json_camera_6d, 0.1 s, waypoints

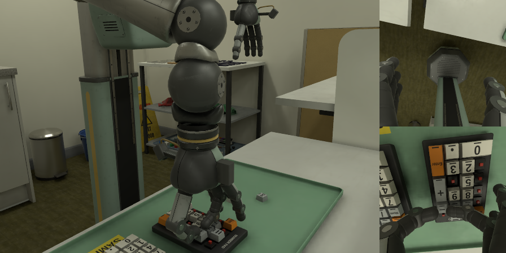R 17 166 498, 3 96 28, 65 -24 73, 9, tips 0 -15 129, 23 82 143, 0 12 131, -23 82 143. L 178 -235 1015, 2 96 27, -53 24 -81, 126, tips 0 76 145, 23 -74 147, 0 -74 147, -23 -74 147. Base. Camera 327, -2 -96 -27
{"right": {"position": [0.017, 0.166, 0.498], "rotation": [-0.763, -0.158, 0.627, 0.646, -0.236, 0.726], "gripper": 0.009, "thumb": [0.000, -0.015, 0.129], "index": [0.023, 0.082, 0.143], "middle": [0.000, 0.012, 0.131], "ring": [-0.023, 0.082, 0.143]}, "left": {"position": [0.178, -0.235, 1.015], "rotation": [0.849, 0.130, -0.512, -0.528, 0.241, -0.814], "gripper": 0.126, "thumb": [0.000, 0.076, 0.145], "index": [0.023, -0.074, 0.147], "middle": [0.000, -0.074, 0.147], "ring": [-0.023, -0.074, 0.147]}, "base": [0.000, 0.000, 0.000]}

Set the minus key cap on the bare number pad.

{"right": {"position": [0.017, 0.167, 0.497], "rotation": [-0.763, -0.158, 0.627, 0.646, -0.237, 0.726], "gripper": 0.000, "thumb": [0.000, -0.014, 0.129], "index": [0.023, 0.082, 0.143], "middle": [0.000, 0.009, 0.130], "ring": [-0.023, 0.082, 0.143]}, "left": {"position": [0.179, -0.236, 1.015], "rotation": [0.849, 0.129, -0.512, -0.528, 0.240, -0.815], "gripper": 0.126, "thumb": [0.000, 0.076, 0.145], "index": [0.023, -0.074, 0.147], "middle": [0.000, -0.074, 0.147], "ring": [-0.023, -0.074, 0.147]}, "base": [0.000, 0.000, 0.000]}
